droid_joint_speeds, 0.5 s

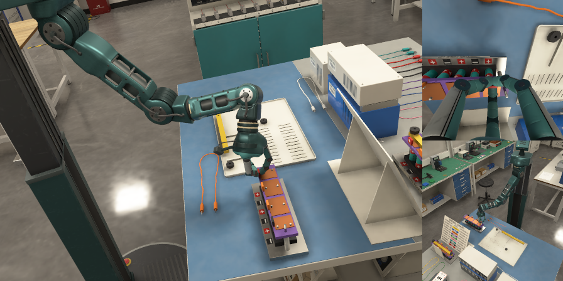R joints 28 33 68 -34 -105 -84, 477 -265 108, 10 7 -99, 66 74 12, 2, tips 0 -7 150, 6 4 149, -12 7 153. Torso joints 781. Base. Camera 202 -1139 880, 15 81 -57, 94 -29 -18

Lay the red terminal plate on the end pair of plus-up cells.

[0.00, 0.00, 0.00, 0.00, 0.00, 0.00, 0.83, 0.000, -0.044, 0.014, 0.046, 0.026, 0.020, -0.048, 0.029, 0.021, 0.000, 0.000, 0.000, 0.000]
